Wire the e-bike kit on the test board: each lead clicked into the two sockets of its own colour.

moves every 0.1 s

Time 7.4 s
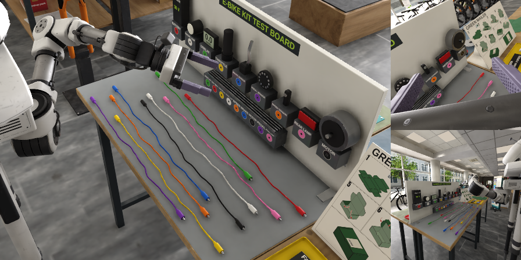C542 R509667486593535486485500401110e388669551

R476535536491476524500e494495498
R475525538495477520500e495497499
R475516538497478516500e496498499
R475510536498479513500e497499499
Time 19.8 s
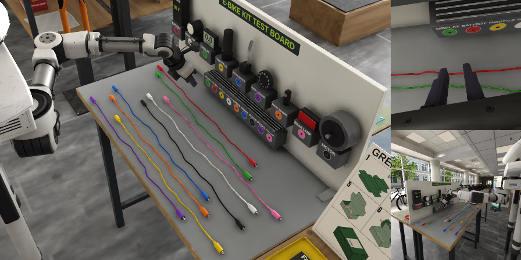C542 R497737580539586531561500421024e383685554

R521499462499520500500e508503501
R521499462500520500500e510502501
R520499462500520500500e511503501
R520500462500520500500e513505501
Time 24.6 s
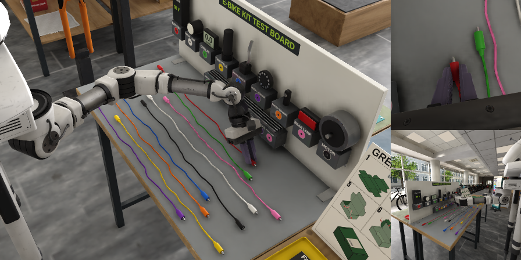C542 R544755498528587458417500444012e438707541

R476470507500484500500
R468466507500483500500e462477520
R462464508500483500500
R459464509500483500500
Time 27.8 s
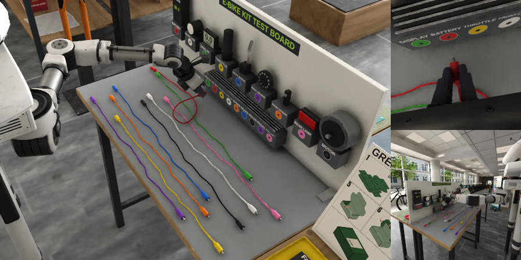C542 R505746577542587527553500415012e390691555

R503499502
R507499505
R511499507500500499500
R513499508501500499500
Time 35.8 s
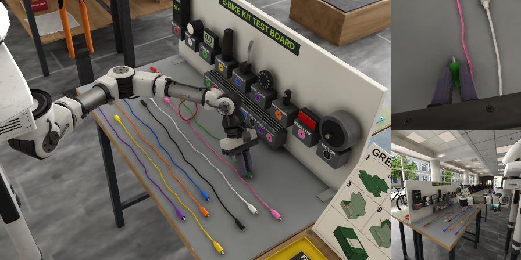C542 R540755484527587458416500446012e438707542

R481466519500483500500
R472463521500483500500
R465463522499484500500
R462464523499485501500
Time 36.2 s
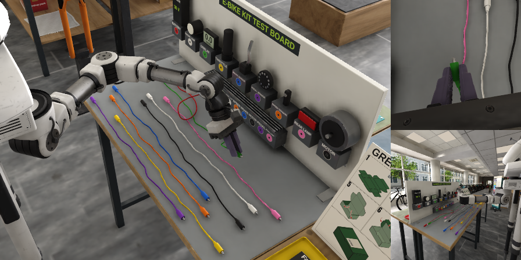C542 R531741492537586466430501428012e424697549

R461469527500484501500e453476514
R461473532500484501500e452478511
R462478537500484500500e448485509
R463484541500484500500e448491506
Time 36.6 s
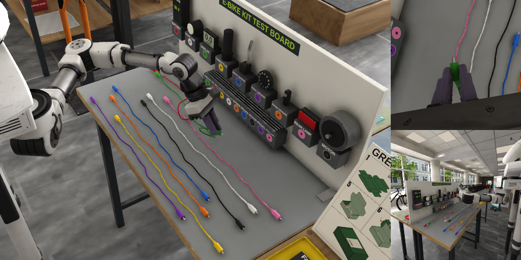C542 R513728506544587475451500413012e405690554

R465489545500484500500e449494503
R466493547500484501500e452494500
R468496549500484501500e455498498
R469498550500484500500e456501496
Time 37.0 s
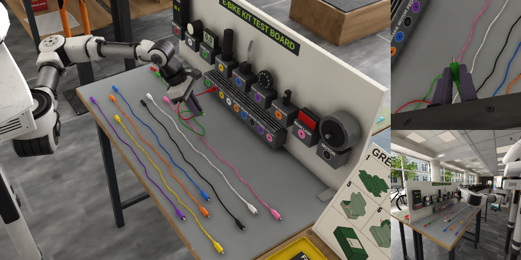C542 R500724524548587486472500404012e385688555

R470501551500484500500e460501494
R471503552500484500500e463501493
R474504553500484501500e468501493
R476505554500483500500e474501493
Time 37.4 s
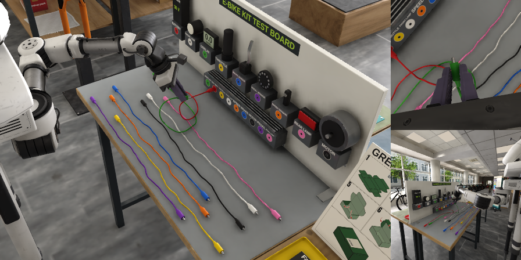C542 R488725545550586497494500400014e369689552

R481508556500483500500e482503495
R488511557500482500500e492504498
R501516554500482501500e505502502
R514520550501482501500
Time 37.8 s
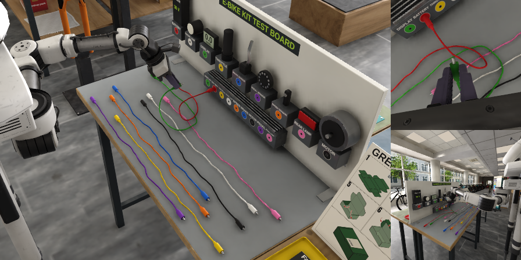C542 R483728565550587507515499401012e365690551

R526524543501482500500
R531526536501483500500
R530528528500483500500e536505507
R526527522500484500500
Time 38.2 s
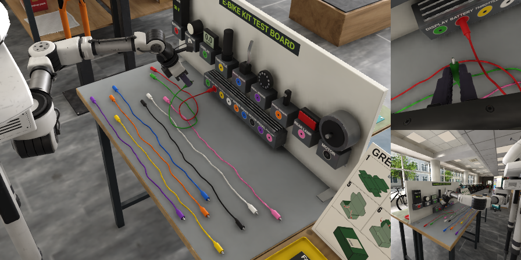C542 R493738582546587519538500408012e378693554

R519521514501487500500
R512514507501492500500
R506507502501496500500
hold
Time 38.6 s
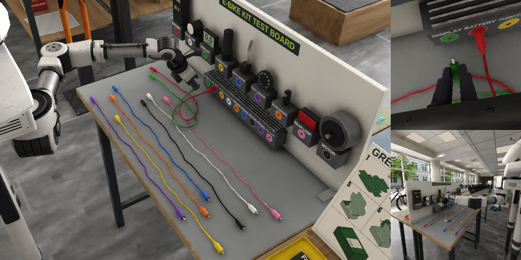C542 R499746587542587527553500415012e385694555

hold
hold
hold
hold
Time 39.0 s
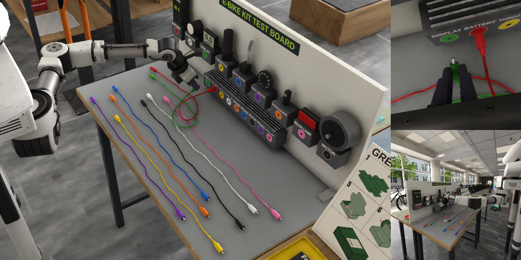C542 R500746587542587527553500415012e386694555

hold
R503500502
R506500504
R510501506
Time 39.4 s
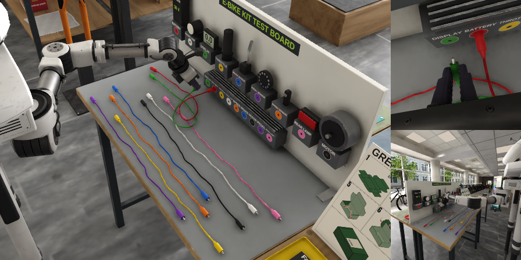C542 R501746588542587527553500415012e387694555

R512501508
R512501508500500499500
R510500507
R508500505
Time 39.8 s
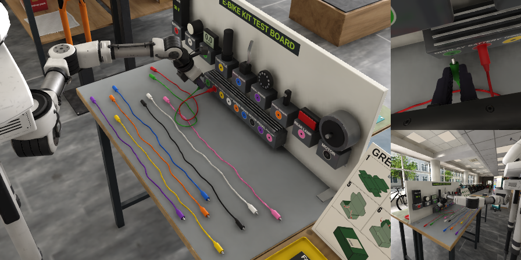C542 R505746591543586527553500415012e392696555

R508500504e509498500
R507500505501500499500e506499500
R508500506e507500500
R511500508502500497500e507502500
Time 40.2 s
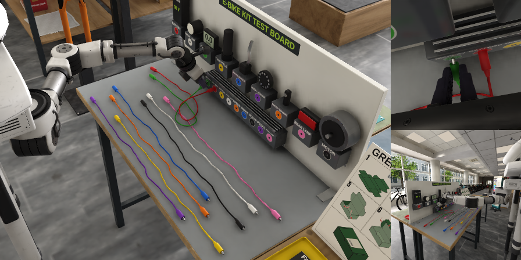C542 R507746592542587526553500415012e394695555

R513500509
hold
R506502504
R501501500500500500500
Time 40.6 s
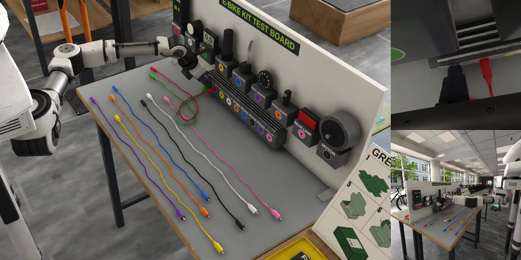C542 R509745593544586527553500415000e396695555

hold
hold
R501501501
hold
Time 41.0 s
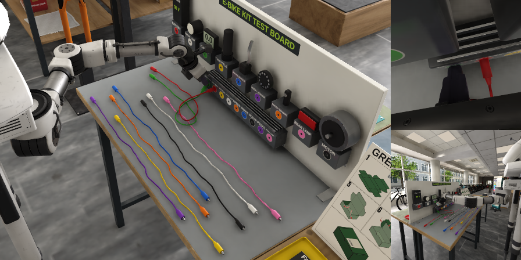C542 R509745593544586527553500415000e396695555

hold
R497499498500500500525
R493497495
R489498493
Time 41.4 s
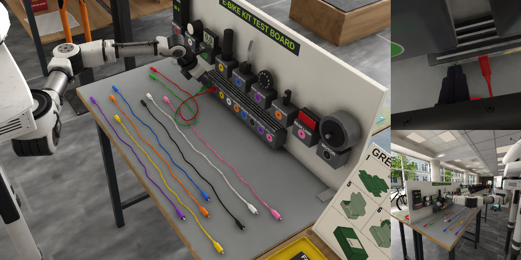C542 R508745592544586527553500415006e394695555

R489500493499500501500
R493502496
hold
hold
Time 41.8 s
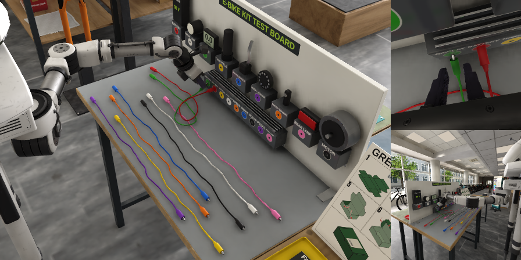C542 R505745591543587526553500415025e391695555

hold
hold
R500500500502500498500
R500501500504500495500
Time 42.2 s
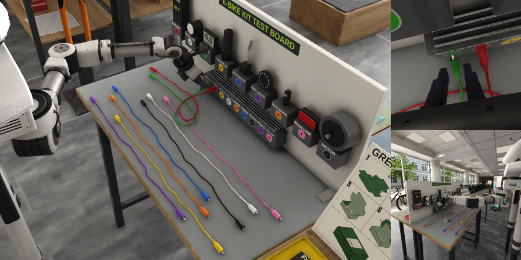C542 R505745591543586527553500415025e391695555

R500503500506500491500
R500504501508500487500
R500504501510500484500e472518497
R500504500511500483500
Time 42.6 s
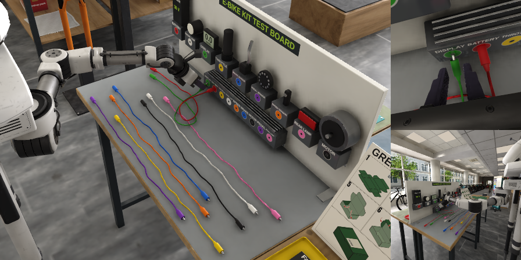C542 R505747591557575535553500415025e382701555

R502504500510501484500
R503505501509501485500
R504504503507500489500
R504504502505500493500
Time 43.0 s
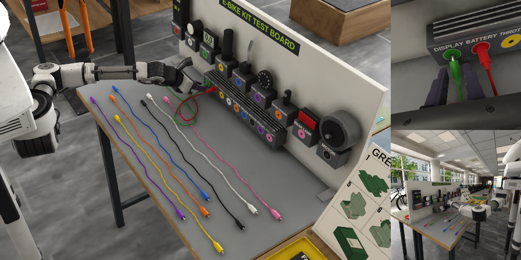C542 R506748591570557543552500415025e375713552

R503502502502500496500
R501501501
hold
R500500500500500500475
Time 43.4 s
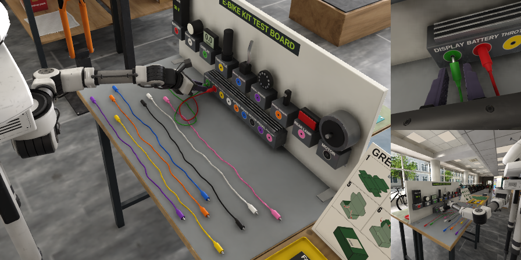C542 R507749592572554544552500415025e375716552

hold
hold
hold
hold
hold
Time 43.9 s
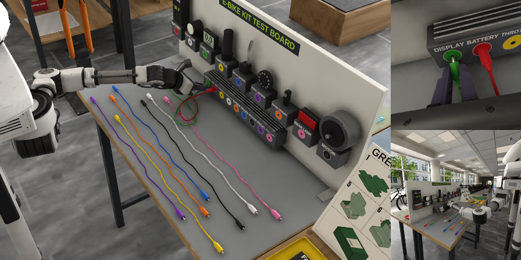C542 R507749592572554544552500415013e375716552

hold
R499500499499500502500
R497500498498500504500
R494499496496500507500e503476505
R492499495494500510500e506469506
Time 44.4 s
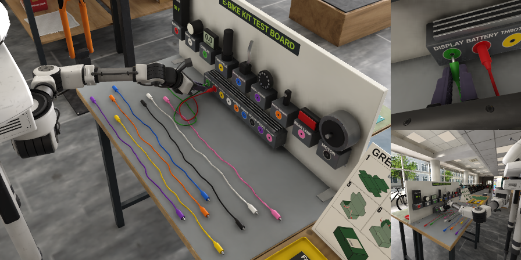C542 R506749591569558542552500415012e375712553

R493497495492500513500e510467506
R494498497491500515500e514469505
R495497498491499515500e517472504
R495496497491499515500e519475504
